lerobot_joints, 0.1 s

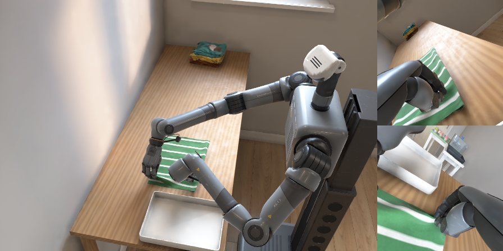R joints 66 9 -48 46 83 -58 -46, 670 96 38, 1 8 -100, 20 98 8, 0, tips 17 47 121, 24 58 124, 6 57 124, -13 52 121. L joints 26 40 -27 107 81 -81 -50, 505 107 44, 0 -5 -100, 6 100 -5, 0, tips 16 -48 120, 24 -54 124, 6 -55 124, -13 -52 121. Torso joints 677. Base. Camera 347 1043 1208, 13 -74 -66, -98 -18 1
{"right_j1.pos": 66.2, "right_j2.pos": 9.5, "right_j3.pos": -48.4, "right_j4.pos": 46.3, "right_j5.pos": 83.4, "right_j6.pos": -58.2, "right_j7.pos": -45.8, "right_grip.pos": 0, "right_thumb_x.pos": 17.5, "right_thumb_y.pos": 46.6, "right_thumb_z.pos": 120.6, "right_index_x.pos": 24.5, "right_index_y.pos": 57.9, "right_index_z.pos": 124.5, "right_middle_x.pos": 5.6, "right_middle_y.pos": 56.7, "right_middle_z.pos": 124.4, "right_ring_x.pos": -13.0, "right_ring_y.pos": 51.9, "right_ring_z.pos": 121.1, "left_j1.pos": 26.0, "left_j2.pos": 40.2, "left_j3.pos": -26.8, "left_j4.pos": 107.3, "left_j5.pos": 80.7, "left_j6.pos": -81.3, "left_j7.pos": -49.6, "left_grip.pos": 0, "left_thumb_x.pos": 15.6, "left_thumb_y.pos": -47.6, "left_thumb_z.pos": 119.7, "left_index_x.pos": 24.2, "left_index_y.pos": -54.5, "left_index_z.pos": 123.9, "left_middle_x.pos": 5.6, "left_middle_y.pos": -54.6, "left_middle_z.pos": 123.8, "left_ring_x.pos": -13.0, "left_ring_y.pos": -52.0, "left_ring_z.pos": 120.9, "t1.pos": 676.6, "forward.pos": 0.0, "left.pos": 0.0, "turn_left.pos": 0.0}

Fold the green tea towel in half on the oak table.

{"right_j1.pos": 67.8, "right_j2.pos": 6.6, "right_j3.pos": -49.4, "right_j4.pos": 41.2, "right_j5.pos": 83.0, "right_j6.pos": -58.0, "right_j7.pos": -46.9, "right_grip.pos": 0, "right_thumb_x.pos": 21.4, "right_thumb_y.pos": 71.0, "right_thumb_z.pos": 107.2, "right_index_x.pos": 22.5, "right_index_y.pos": 37.8, "right_index_z.pos": 115.4, "right_middle_x.pos": 5.6, "right_middle_y.pos": 47.0, "right_middle_z.pos": 119.7, "right_ring_x.pos": -13.1, "right_ring_y.pos": 52.5, "right_ring_z.pos": 121.1, "left_j1.pos": 26.3, "left_j2.pos": 39.4, "left_j3.pos": -26.9, "left_j4.pos": 107.3, "left_j5.pos": 81.0, "left_j6.pos": -81.1, "left_j7.pos": -49.1, "left_grip.pos": 13, "left_thumb_x.pos": 15.6, "left_thumb_y.pos": -28.6, "left_thumb_z.pos": 122.7, "left_index_x.pos": 25.2, "left_index_y.pos": -65.5, "left_index_z.pos": 125.9, "left_middle_x.pos": 5.6, "left_middle_y.pos": -64.5, "left_middle_z.pos": 125.9, "left_ring_x.pos": -14.0, "left_ring_y.pos": -63.0, "left_ring_z.pos": 120.9, "t1.pos": 676.6, "forward.pos": 0.1, "left.pos": 0.0, "turn_left.pos": 0.0}
